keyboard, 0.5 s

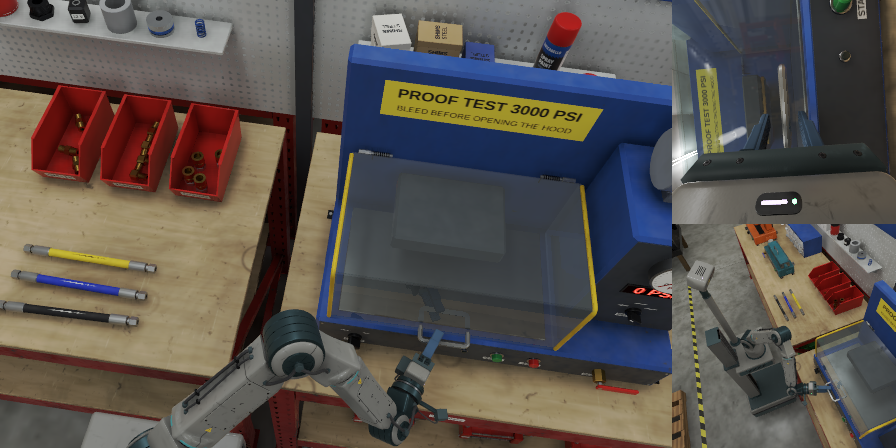R 290 1255 471, 52 0 85, 0 100 0, 40. Camera 1418, 4 85 53, 100 -5 0

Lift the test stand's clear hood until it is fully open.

> r1 s1 x40
